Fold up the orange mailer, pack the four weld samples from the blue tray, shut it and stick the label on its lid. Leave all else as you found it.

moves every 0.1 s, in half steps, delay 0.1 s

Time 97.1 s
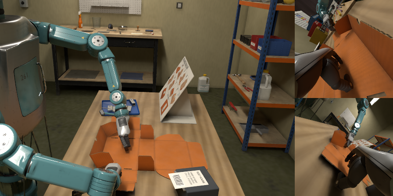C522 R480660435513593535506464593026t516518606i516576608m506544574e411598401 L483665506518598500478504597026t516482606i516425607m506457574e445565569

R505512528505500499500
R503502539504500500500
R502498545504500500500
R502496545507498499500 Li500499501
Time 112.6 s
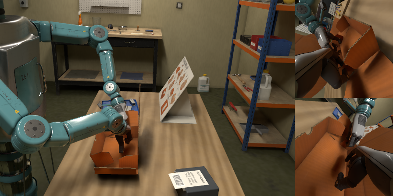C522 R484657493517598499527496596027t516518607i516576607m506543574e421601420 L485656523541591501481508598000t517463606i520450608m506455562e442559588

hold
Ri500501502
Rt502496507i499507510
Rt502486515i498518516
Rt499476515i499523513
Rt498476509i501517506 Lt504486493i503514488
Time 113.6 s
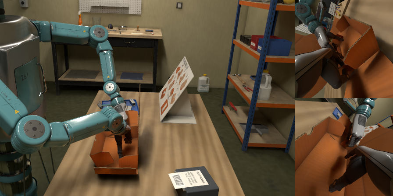C522 R484657493517598499527496596069t516489623i515604624m506543574e421601420 L485656523541591501481508598000t517463606i520450608m506455562e442559588

R498490496502502501500t499509502i500490502
R486460480505512499500t499510501i500489502
R476432466508520498500t500509501i500490501
R471418458510524499500t500505500i500494500
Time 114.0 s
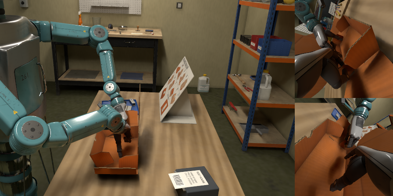C522 R482651490518598501532493594058t515497624i515596625m506543574e417601413 L485656523541591501481508598000t517463606i520450608m506455562e442559588

R472422456512528500500i500499500
R472440452512534502500t500508501i500493501m500500499
R472460445514540503500t500503500i500499500m500501500
R472478436515548506500t500505500i500494500m500500499
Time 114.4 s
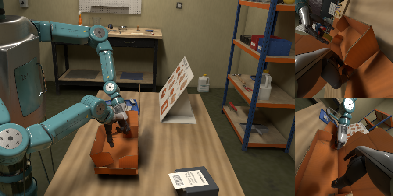C522 R476636481519598505552485584049t515503625i515590626m506543574e408601401 L485656523541591501481508598000t517463606i520450608m506455562e442559588

R472490431515554506500t500498500i500502500
R472494431517556507500t500498500m500500501
R471494430517556507500i500503500m500500501
R471494430516556509500
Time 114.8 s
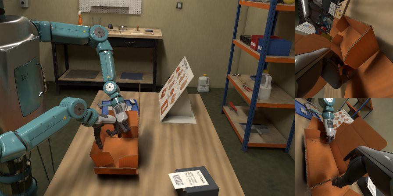C522 R469633466518598510581480555050t515503625i515590626m506543574e393603393 L485656523541591501481508598000t517463606i520450608m506455562e442559588

R471494430514556508500
R473496430514556508500
R473498430515552506500e440494480
R478506430516544504500
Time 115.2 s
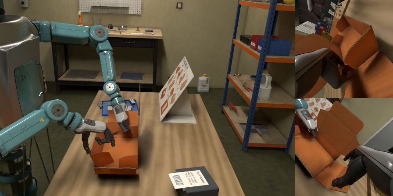C522 R463632451517597514597481516050t515502625i515591626m506543575e379603388 L485656523541591501481508598000t517463606i520450608m506455562e442559588

R484514431516534500500
R491528431515520495500 Lt504486494i504515487
R497538436511510493500
R500544459507504495500
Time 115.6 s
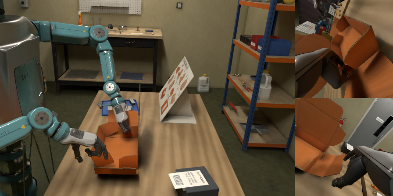C522 R460636437522595521597479493050t515502625i515591626m506543575e366598383 L485656523541591501481508598000t517464606i519450608m506455562e442559588

R502548485505502496500
R501550505 L501510503
R499546513
R500526509
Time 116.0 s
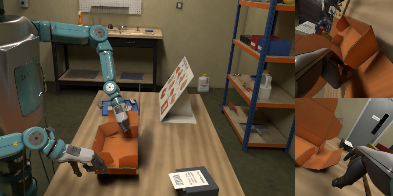C522 R460645434525594524597476491050t515502625i515591626m506543575e363602386 L485656523541591501481508598000t517464606i519450608m506455562e442559588

R501510503
hold
hold
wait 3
R501498498
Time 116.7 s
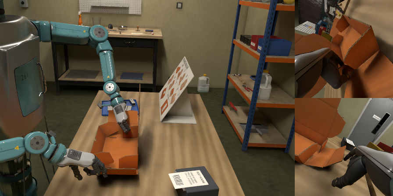C522 R460648435525594524597476491050t515502625i515591626m506543575e362602387 L485656523541591501481508598000t517464606i519450608m506455562e442559588

hold
hold
hold
R500496516503500499500
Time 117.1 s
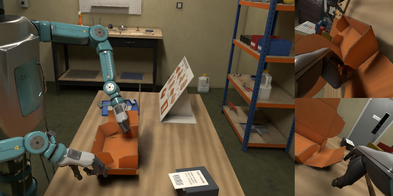C522 R460647435525594524597476491050t515502625i515591626m506543575e362602387 L485656523541591501481508598000t517464606i519450608m506455562e442559588

R497488530504500498500 L503508502
R498482531
R500480525501500498500
R501482523
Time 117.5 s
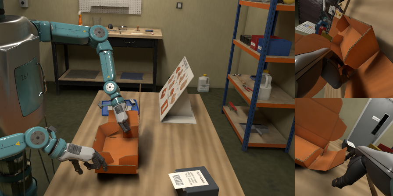C522 R460644440527593526596475491050t515502625i515591626m506543575e362605390 L485656523541591501481508598000t517464606i519450608m506455562e442559588

R500482525
R499478534501502498500
R499476546504502498500
R500480557503500495500e512528535
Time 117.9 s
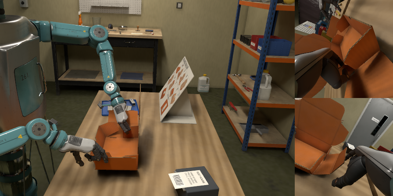C522 R459639448528592526596474489050t515502625i515591626m506543575e364609394 L485656523541591501481508598000t517464606i519450608m506455562e442559588

R499484562500500496500
R498492561496502495500
R498502561493500496500
R500512557489500499500
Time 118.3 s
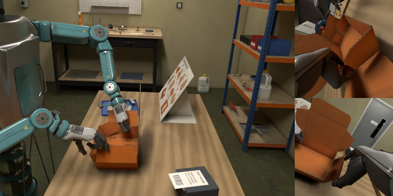C522 R459637460531592524595470489051t515502625i515592625m506543575e366616405 L485656523541591501481508598000t517464606i519450608m506455562e442559588

R500518548487500499500i501499500
R499522538486500501500 Lt504486495i504515486
R499526527486500501500
R501528514487498502500i501498500 L501510503
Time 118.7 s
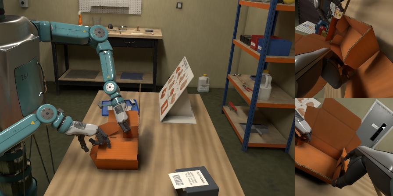C522 R459641468532594515595469492051t515502625i515593625m506543575e368621415 L485656523541591501481508598000t517464607i519450608m506455562e442559588

R501528505490498501500
R501522503493500501500i500497500 L499512502
R499522502495500501500i500497500
R501524498
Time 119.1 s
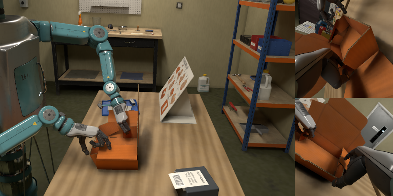C522 R459644469533594509594467494052t515502625i516594624m506543575e367622417 L484656523542591501481508598000t518464607i519450608m506455562e442559588

R502524497i500495501
R502522497i500493502
Ri500492502
Ri500490502
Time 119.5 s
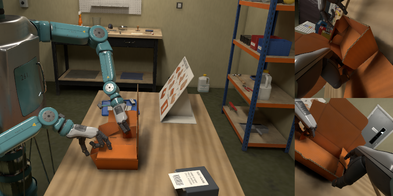C522 R459645469535593509594466495053t515502625i516596625m506543575e366622417 L484657523542591501481508598000t518464607i519450608m506455562e442559588

L502510501
Ri500489501
Rt502513500
Rt503526500
Rt503524500
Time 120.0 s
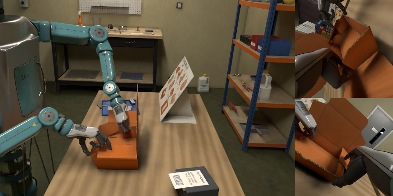C522 R459645469535593509594465495046t516509625i516596625m506543575e366622417 L484657523542591501481508598000t518464607i519450608m506455562e442559588

Rt502524499
Rt502524496i500490501
Rt502524495
Rt501520495
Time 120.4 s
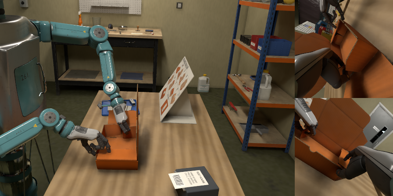C522 R459647469532594509595468495015t519537624i515590625m506543575e367622417 L485657523542591501481508598000t518464607i519450608m506455562e442559588

Rt499513496
Rt499507497i500494501
hold
hold
hold
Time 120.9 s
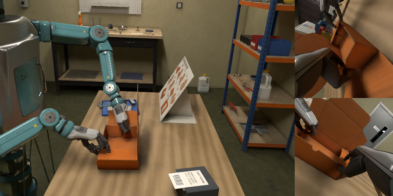C522 R459647469532594509595468495009t518543622i515591626m506543575e367622417 L485657523542591501481508598000t518464607i519450608m506455562e442559588

L501506503t503490496i503512490
L501502503t501496499i501504497
L499498502t500501500i500499500
L497490501t500502500
L493470501t500503500i499498500
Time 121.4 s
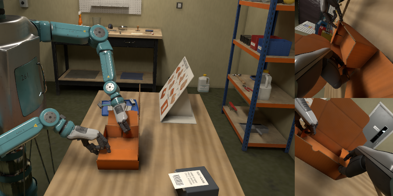C522 R459647469532594509595468495009t518543622i514591626m506543575e367622417 L484655523541591501481508598000t517465607i519449608m506455562e442558588

L489448499t500503500i499498500
L487438499t500505500i499493500m500500502
L487438499t499509500i498486500e494442510
L486438501t499513501i498483500m500500505e490450517
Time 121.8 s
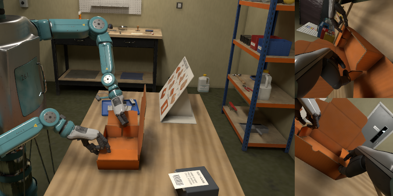C522 R459647469532594509595468495009t518543622i515590626m506543575e367622417 L482643523541591501481508598007t517471607i518442608m506455564e441546590

Re506500497 L487442499t498514501i498483500m500500506e490448510
L491464500t498508500m500500506
Lt499503499m500500506
Lt501499499m500501505
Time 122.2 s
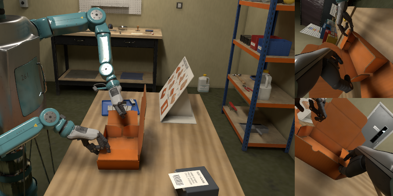C522 R459647469532594509595468495008t518544622i514590626m506543575e367621416 L479635523541591501481508598028t515483607i516425608m506455571e440539591

Lt501499499
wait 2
L500500500
L498498499
hold
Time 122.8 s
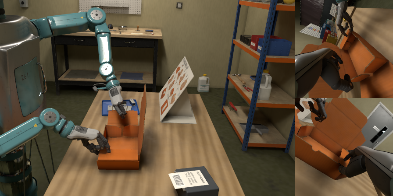C522 R459647469532594509595468495008t518544622i514590626m506543575e367622416 L479635523541591501481508598026t516482606i516425608m506456574e440538591

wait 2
Lt500500501i500499502
Lt501504508i499493510
Lt501514516i498482516
Lt499524515i499476513
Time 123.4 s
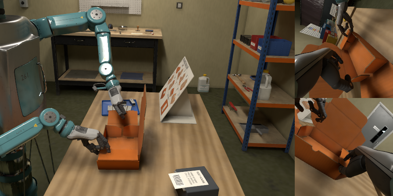C522 R459647469532594509595468495008t518544622i514590626m506543575e367622416 L479635523541591501481508598036t517487615i515415619m506456574e440538591

Lt499525508
hold
Lt499507499i501495499
Lt499503499
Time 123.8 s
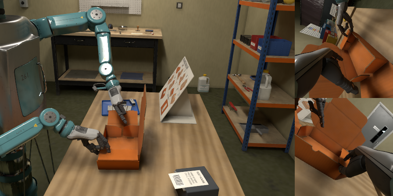C522 R459647469532594509595468495008t518544622i514590626m506543575e367622416 L479635523541591501481508598069t516511623i515397625m506456574e440538591

hold
L499498518497504501500t500491501i500508501
L496490560492510507500t500485502i500511502
L493484597486514513500t500484501i500511501
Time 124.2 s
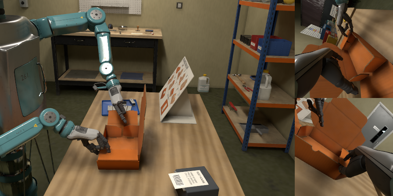C522 R459647469532594509595468495008t518544622i515590626m506543575e367621416 L479634528539592497484510598060t516504624i515402625m506456574e437540598

L494482616482516515500t500487500i500511500
L493486618483516513500t500499500i500502500
L493492613484514512500t500489500i500513500m500500499
L495504603485512510500t500497500i500504500m500500501
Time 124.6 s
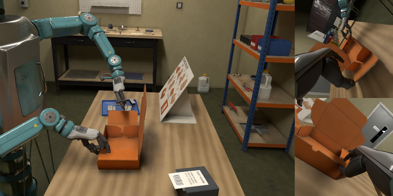C522 R459647469532594509595468495008t518544622i514590626m506543575e367621416 L477631551529594482494520598045t516494625i515411626m506456574e419550621

L495522589487508506500i500504500
L497536570492504502500i500499500m500500501
L499546543
L502550517
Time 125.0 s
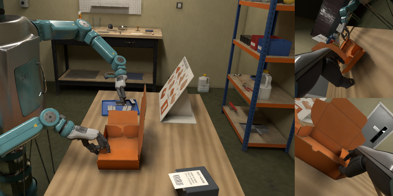C522 R459647469532594509595468495008t518544622i514590626m506543575e367621416 L476637566526593475497527596040t516491624i515415626m506456575e413558625

L503552495500500500500
L501546487
L500526491500500500500
hold
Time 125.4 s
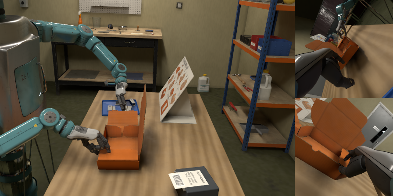C522 R459647469532594509595468495008t518544622i514590626m506543575e367622416 L476646565526593475497527596040t516491624i515415626m506456575e415564622

hold
L499498486496500500500
L499494469494500499500
L498484462496500500500
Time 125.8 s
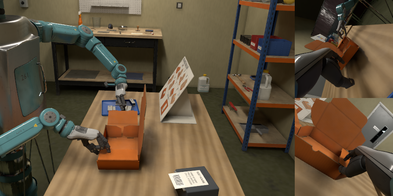C522 R459647469532594509595468495008t518544622i514590626m506543575e367621416 L476645562526592472497529596040t516491624i515416626m506456575e415564622

L500476463497500501500
L502478460494502499500
L504484452489504499500
L504492449485504498500
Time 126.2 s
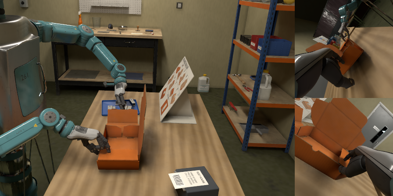C522 R459647469532594509595468495008t518544622i514590626m506543575e367622416 L476641553526591468499534594040t516491624i515416626m506456575e417564621

L504500449482504499500
L504506449479504497500
L504508449477506496500i500499499
L505510450477506496500
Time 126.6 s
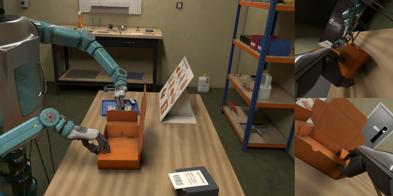C522 R459647469532594509595468495008t518544622i514590626m506543575e367622416 L477641542526585454503547588039t516491624i515417625m506456575e419571617

L505512450478506499500
L505514450478506499500
L503516454479504497500
L503520463483504497500i500499501
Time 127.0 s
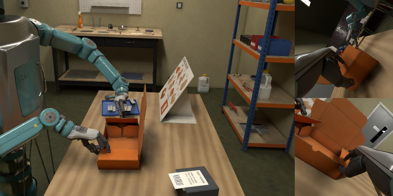C522 R459647469532594509595468495008t518544622i514590626m506543575e367622416 L478643531525575439507561579040t516491624i515416625m506456575e421581609

L503520474489502499500
L502512485
L501506494498500499500
Li500501500
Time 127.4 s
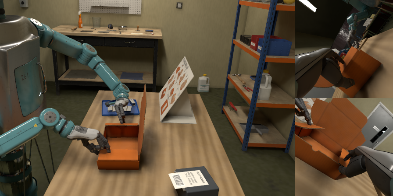C522 R459647469532594509595468495008t518544622i514590626m506543575e367621416 L478646527525572435508566575040t516491624i515415625m506456575e422585606

hold
hold
Lt501486500i506499500
Lt501481501i506504500
Lt502482501i506514500
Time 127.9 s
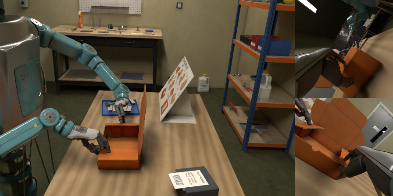C522 R459647469532594509595468495008t518544622i514590626m506543575e367621416 L478646527525571435508566575031t516481625i519414625m506456575e422586605

Lt502485499i505515499
Lt501491499i504516498
Li502515498
hold
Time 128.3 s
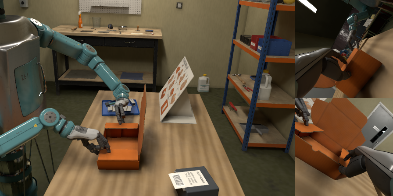C522 R459647469532594509595468495008t518544622i514590626m506543575e367621416 L478645527525571434508566575011t518468625i524426625m506456575e422586605

Lt500496500
Lt499494499
Lt499492498
Lt498494498
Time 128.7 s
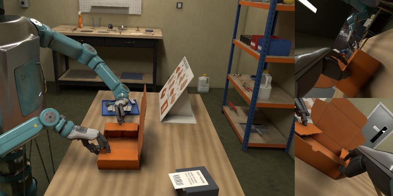C522 R459647469532594509595468495008t518544622i514590626m506543575e367622416 L478646527525571435508566575008t517466625i524429625m506456575e422585605

Lt498496498
hold
L498508496506500501500
L494516490513498501500
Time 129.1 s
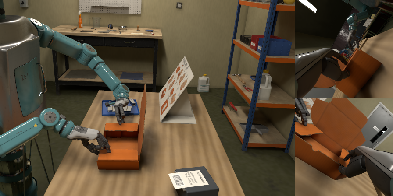C522 R459647469532594509595468495008t518544622i514590626m506543575e367622416 L478646527525572435508565576006t515464623i524429625m506456575e422585606

L494520487520496502500
L495524485524494502500
L496526482528494504500t501506502
L498526483529494505500t501507503
